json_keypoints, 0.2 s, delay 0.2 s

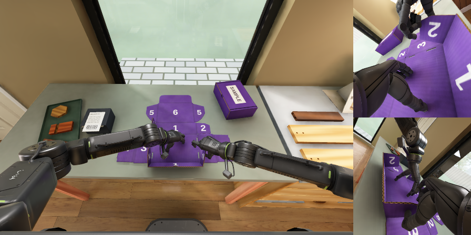R 410 -98 921, 20 29 -94, 53 77 35, 29, tips 12 11 91, 13 68 91, 6 37 62, -8 34 56, -18 33 50. L 458 5 873, 1 -1 -100, -58 81 -2, 75, tips 13 7 104, 18 -81 105, 3 -80 104, -10 -81 102, -23 -81 89. Base. Head 0 52. Camera 125 -2 1520, 62 0 -79, 0 -100 0
{"right": {"points": [386.2, -132.5, 1033.1, 396.7, -117.0, 912.0, 423.0, -79.1, 929.2], "thumb": [12.2, 10.7, 90.9], "index": [12.9, 67.9, 91.4], "middle": [5.6, 37.0, 62.1], "ring": [-8.5, 33.9, 55.7], "little": [-17.7, 32.7, 50.2]}, "left": {"points": [457.2, 6.3, 993.1, 430.7, 43.3, 872.3, 485.7, -34.1, 873.9], "thumb": [12.8, 6.8, 103.6], "index": [17.5, -81.1, 105.3], "middle": [3.4, -80.2, 104.0], "ring": [-10.3, -81.5, 102.4], "little": [-23.2, -81.4, 88.7]}, "base": [0.0, 0.0, 0.000], "head": [0.001, 0.908]}

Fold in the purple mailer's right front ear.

{"right": {"points": [390.9, -64.7, 1022.3, 389.5, -67.3, 900.0, 403.3, -22.1, 908.3], "thumb": [12.6, 11.6, 89.7], "index": [12.6, 67.5, 91.1], "middle": [5.6, 36.5, 62.7], "little": [-17.3, 32.3, 50.7]}, "left": {"points": [457.0, 8.0, 983.4, 429.3, 45.9, 863.1, 484.6, -31.7, 863.6], "thumb": [13.9, 6.8, 103.4], "index": [17.4, -80.6, 105.4], "middle": [3.5, -82.9, 106.6], "little": [-23.3, -82.3, 88.5]}}
